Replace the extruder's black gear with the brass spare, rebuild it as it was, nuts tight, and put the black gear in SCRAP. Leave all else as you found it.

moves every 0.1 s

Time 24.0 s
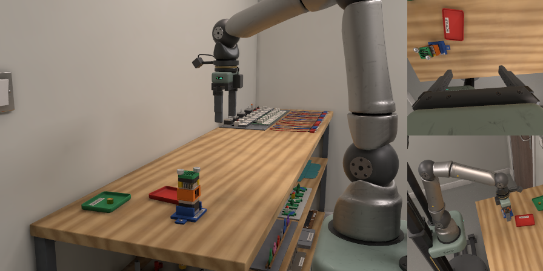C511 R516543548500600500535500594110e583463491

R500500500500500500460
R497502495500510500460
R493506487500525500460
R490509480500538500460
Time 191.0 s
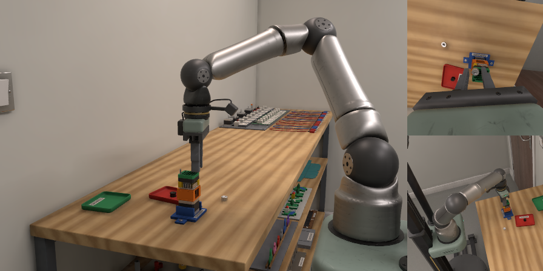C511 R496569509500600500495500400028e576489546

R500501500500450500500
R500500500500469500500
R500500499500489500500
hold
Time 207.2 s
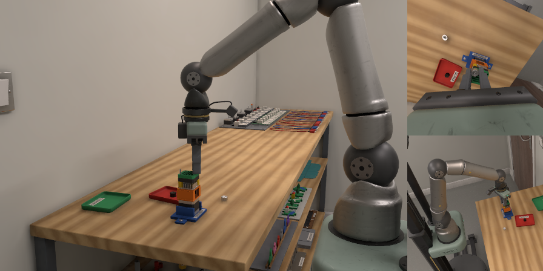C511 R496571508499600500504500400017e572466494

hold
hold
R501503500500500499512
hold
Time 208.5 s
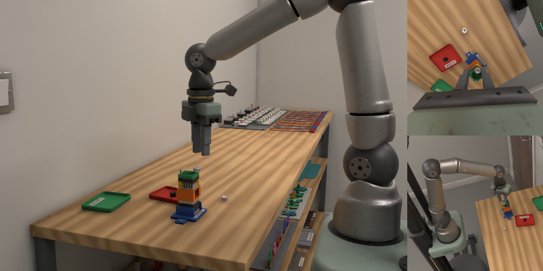C511 R500560513500600500565500424028e578464491

R515515519500449500500
R514521519500447500500
R513524518500446500500
R513524517500445500500
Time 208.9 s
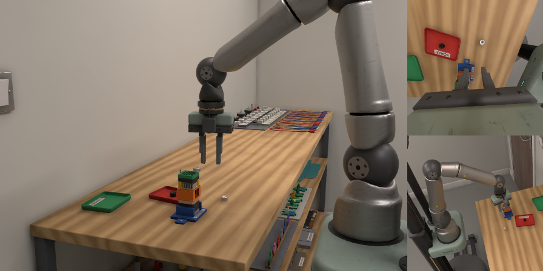C511 R506569521500600500600500495028e579464493

R512525516500445500500e497502516
R511526515500445500500
R512526515500445500500
R511526513500446500500
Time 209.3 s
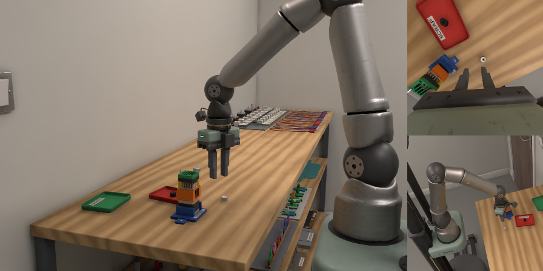C511 R511581528500600500570500571028e577466500

R510527514501446500500
R509525512501451500500
R506519508500463500500
R504512505500476500500
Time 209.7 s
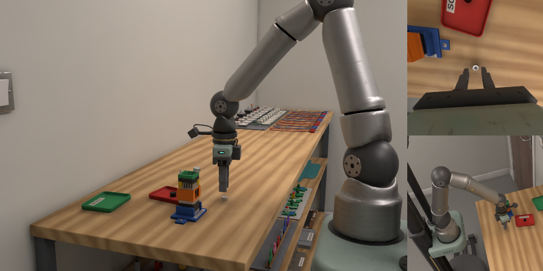C511 R514591533500600500513500599028e574468509

R502505502500489500500
hold
hold
R500508499
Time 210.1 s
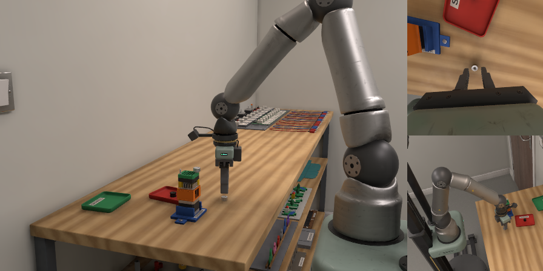C511 R515592533500600500507500600028e574469510

R500515499e494506512
R499514500
R500509500
R500505500
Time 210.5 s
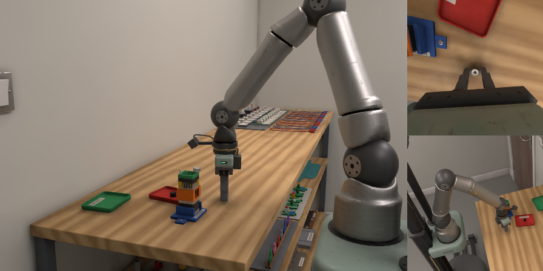C511 R514597533500600500508500600028e572471514

hold
hold
R500500500500500500471
hold
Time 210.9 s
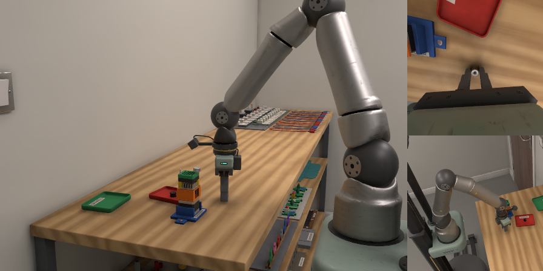C511 R514597533500600500508500600017e571471515

hold
hold
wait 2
R500489499500493500500
R500477499500483500500
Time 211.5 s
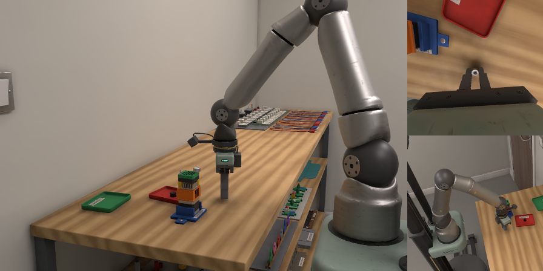C511 R514594532500600500500500600016e573470514

R499471499500467500500
R496469498500453500500
R494468495500447500500
R493469492500446500500
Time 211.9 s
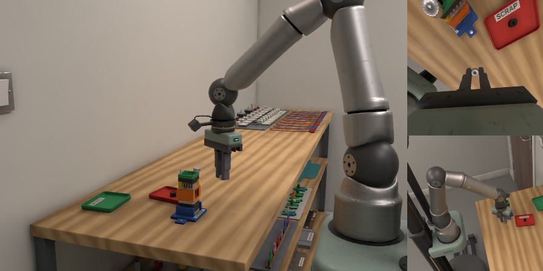C511 R513580531500600500435500576016e580467507

R491471490500445500500
R488473488500445500500e507497494
R486475486500445500500e505499499
R484477485500446500500
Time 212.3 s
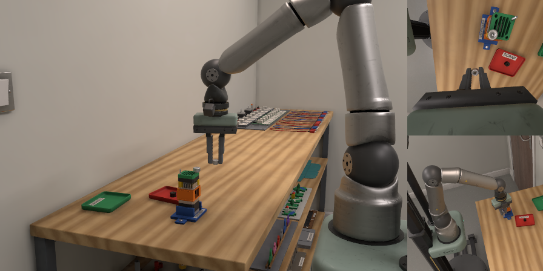C511 R507568525500600500400500502016e583465503

R482480482500446500500
R480483480500445500500
R479486479499445500500
R479489479500446500500
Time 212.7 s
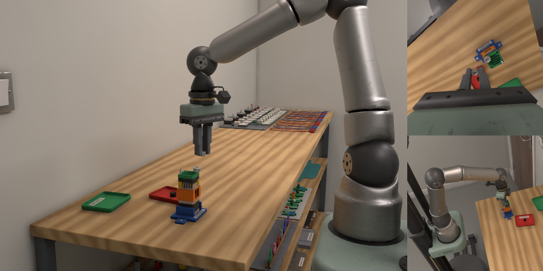C511 R498561516500600500432500426016e582467508

R478493478500446500500e488514534
R478496478500448500500
R481502482499456500500
R485506485499463500500
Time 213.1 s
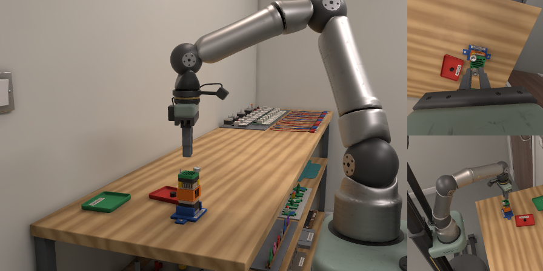C511 R490560507500600500499500400016e575473523

R488508488500467500500e482519529
R491510490500472500500e482531543
R495512494500477500500e482542551
R498509499500486500500e488534537
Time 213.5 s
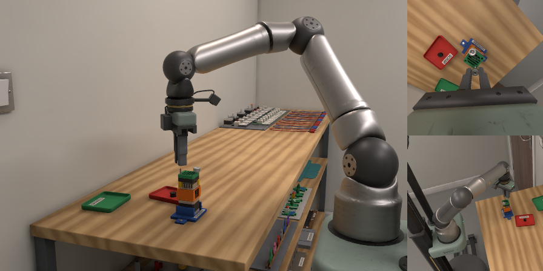C511 R486565504500600500538500408016e567487540

R499503500500495500500e495514515
hold
hold
R500502500e499503503
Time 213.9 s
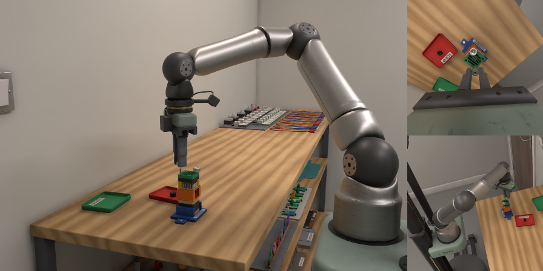C511 R486565504500600500540500408016e565490544

R500503499e498507506
R500505500e497509508
R500506500e497510509
R500506500e497510508
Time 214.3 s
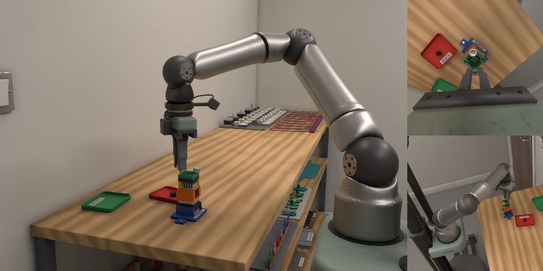C511 R486567504500600500540500408016e564494547

R500506500e497510508
R500505500e497510508
R500504500e497509507
R500502499e498505504
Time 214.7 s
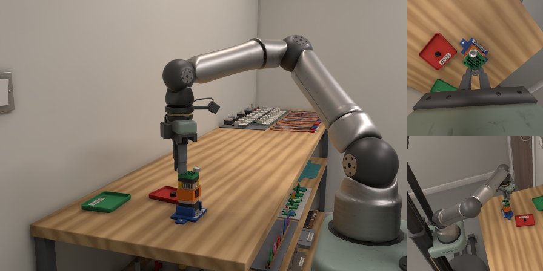C511 R486569504500600500540500408016e563498550

hold
hold
R500502500500523500500
R500502500500546500500
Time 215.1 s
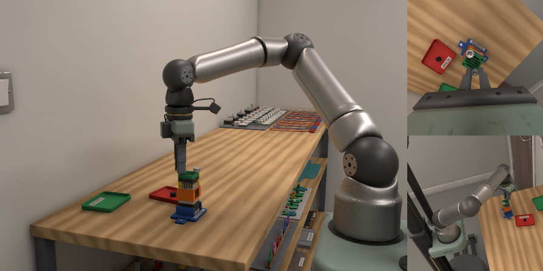C511 R486569504500600500517500401016e563497549

R500502500500553500500
R500502500500554500500
R500502500501555500500
R500502500501555500500e504478474
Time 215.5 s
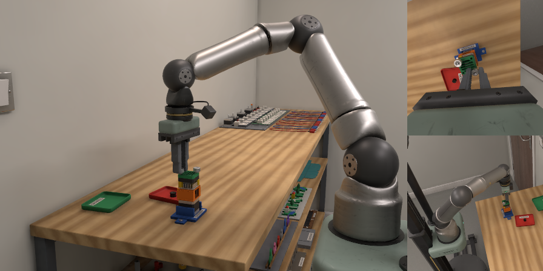C511 R486569504500600500440500420016e566486539

R500502500500555500500
R500502500500555500500
R500502500500555500500
R500502500500555500500
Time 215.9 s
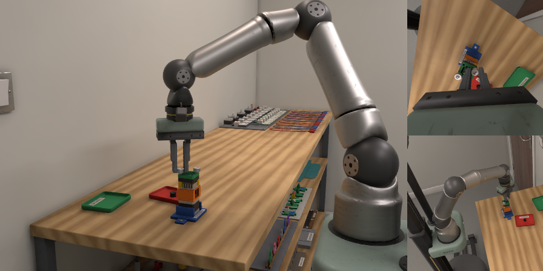C511 R486569504500600500400500491016e567477527

R500502500500554500500
R500502500501554500500e499490476
R500502500501555500500
R500502500500555500500
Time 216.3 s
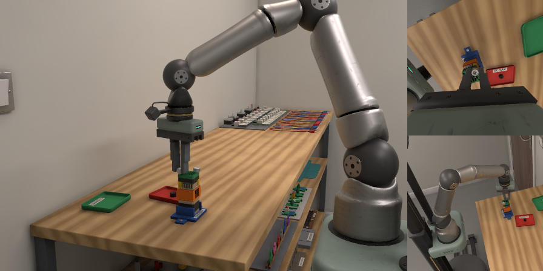C511 R486569504500600500426500567016e567472516

R500502500500555500500
R500502500500555500500
R500502500500554500500
R500502500500555500500e499497489
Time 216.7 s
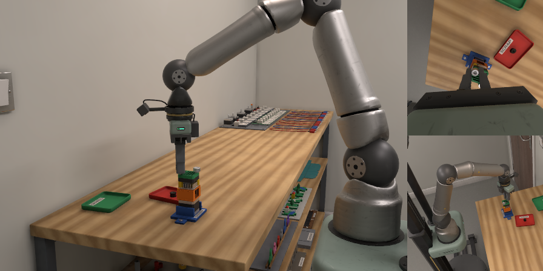C511 R486569504500600500499500600016e567470507

R500502500500555500500
R500502500500555500500
R500502500500554500500
R500501500500554500500
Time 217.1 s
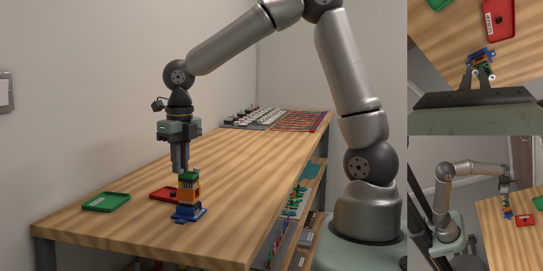C511 R486569504500600500573500568016e566469503

R500501500500555500500
R500501500500555500500
R500501500500555500500e499499495
R500501500500554500500
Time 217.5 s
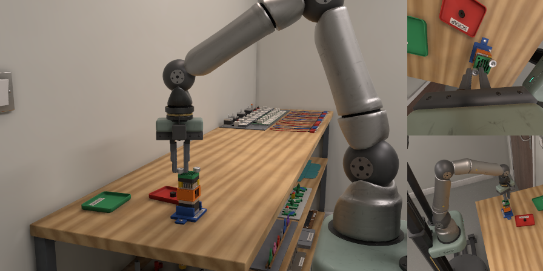C511 R486569504500600500600500492016e566468499

R500501500500554500500
R500501500500555500500
R500501500500555500500
R500501500500554500500
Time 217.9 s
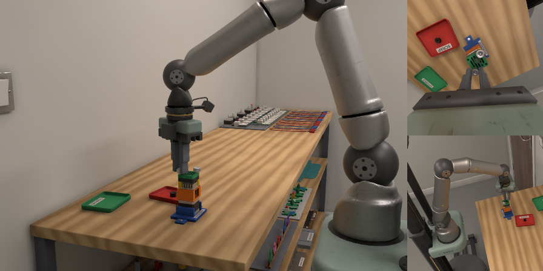C511 R486569504500600500561500421016e565468496

R500501500500554500500
R500501500500550500512
R500501500500531500500
R500501500500511500500
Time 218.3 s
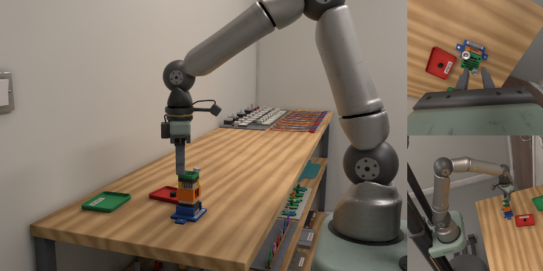C511 R486570504500600500507500400028e565468494

hold
R500500500500496500500
R500500500500476500500e501501506
R500500500500456500500
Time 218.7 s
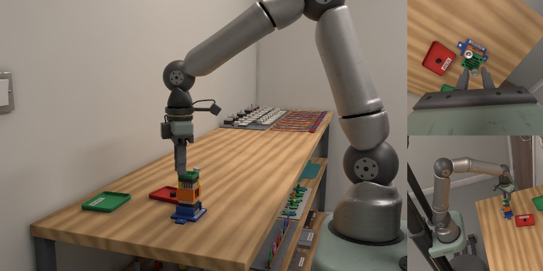C511 R486570504500600500531500405028e565468495

R500500501500448500500
R500499500500446500500
R500499500500445500500
R500500500500445500500
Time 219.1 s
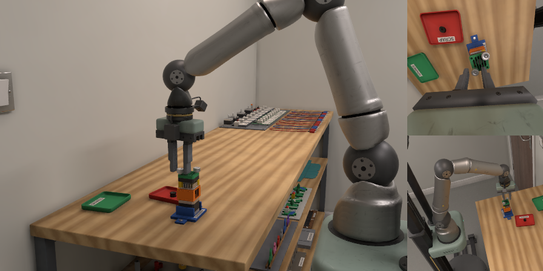C511 R486569504500600500591500459028e565468497

R500500500500446500500
R500500500500446500500e501501509
R500500499500445500500
R500500500500445500500
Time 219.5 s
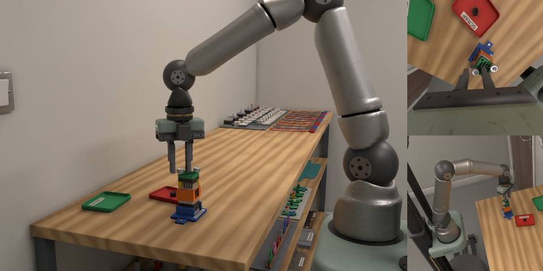C511 R486569504500600500591500541028e566468500

R500500500500446500500
R500500501500446500500
R500500500500446500500e501503513
R500500499500446500500
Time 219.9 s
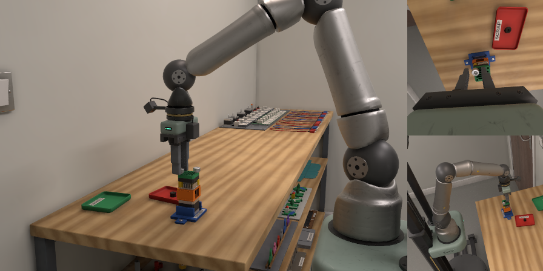C511 R486569504500600500532500595028e566469504

R500500500500445500500
R500500500500445500500
R500500500500446500500
R500500500500446500500e500506518
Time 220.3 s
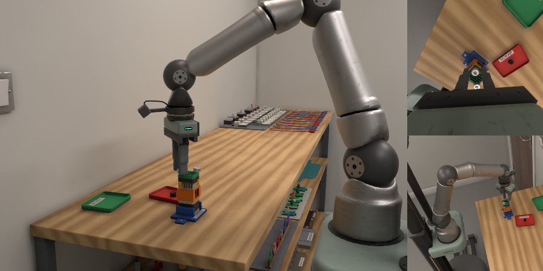C511 R486569504500600500450500587028e567470509

R500500500500445500500
R500500501500446500500
R500500500501446500500
R500500500500446500500e499511525
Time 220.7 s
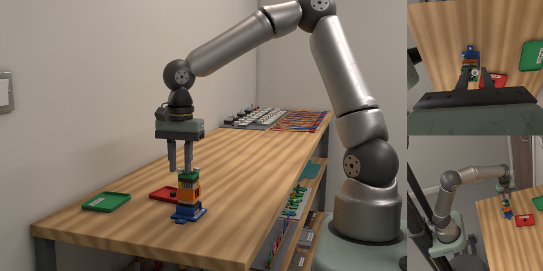C511 R486569504500600500402500521028e567473518

R500501500500445500500
R500501501500445500500
R500500499500446500500
R500500500500446500500e497519529
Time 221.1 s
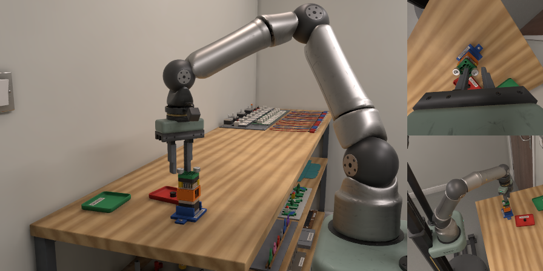C511 R486569504500600500419500442028e567479530

R500500500500446500500
R500500500500446500500
R500500500500446500500
R500500500500446500500
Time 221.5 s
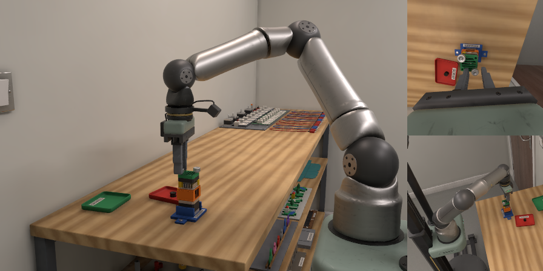C511 R486569504500600500489500401028e565489542

R500500500500446500500e493527525
R500500500500449500500
R500501500500469500500
R500500499500490500500
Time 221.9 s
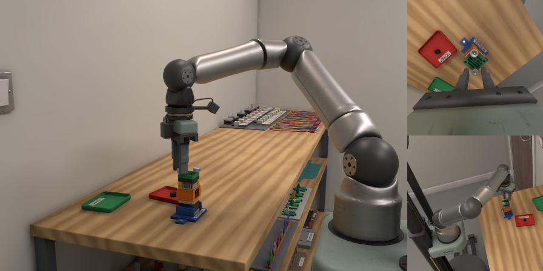C511 R486569504500600500546500411028e563499551

hold
hold
R500501500500500500472
hold
R500500500
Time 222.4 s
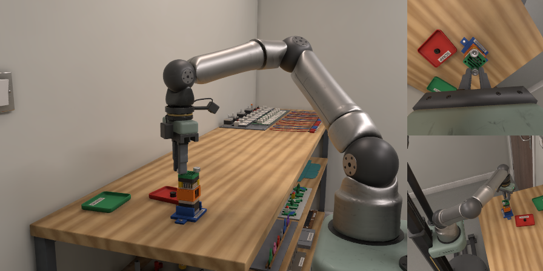C511 R486569504500600500547500412017e562499551

hold
R500500500500504500500
R500500500500523500500
R500501500500544499500
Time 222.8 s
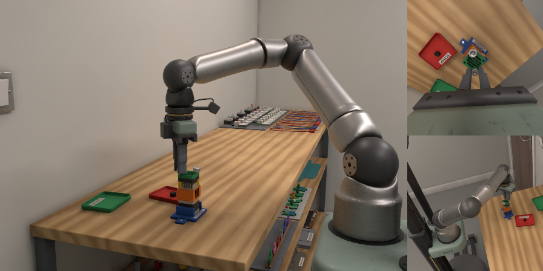C511 R486569504500600500533500405017e563497549

R501501500500553499500
R501501500500554500500
R501501500500554500500e505478476
R501501500500554500500
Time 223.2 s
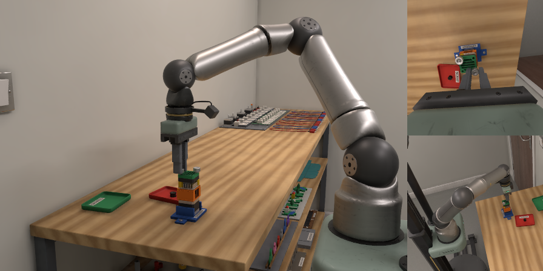C511 R486569504500600500453500412017e566486539

R500501500500555500500
R500501500500555499500
R500501500500554499500
R500501500501554500500e501486474
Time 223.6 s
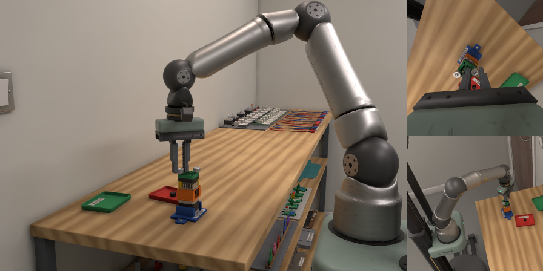C511 R486569504500600499403500476017e567477526

R500501500501554500500
R500500500500554500500
R500500500500555500500
R500500500500555500500
